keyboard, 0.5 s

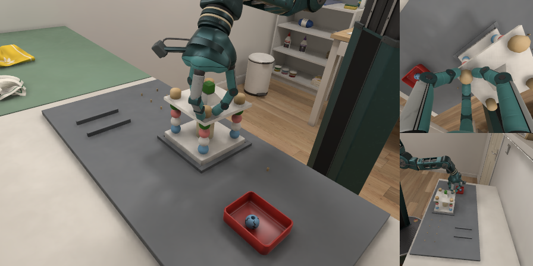R 26 277 505, 0 100 0, 45 0 89, 25, tips 0 -21 153, 18 10 152, -18 10 152. Base. Camera 429, 3 56 83, 100 -5 0

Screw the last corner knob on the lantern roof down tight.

> f1 q58 z12 thumb 0 -7 0 index 3 3 0 middle -6 4 0
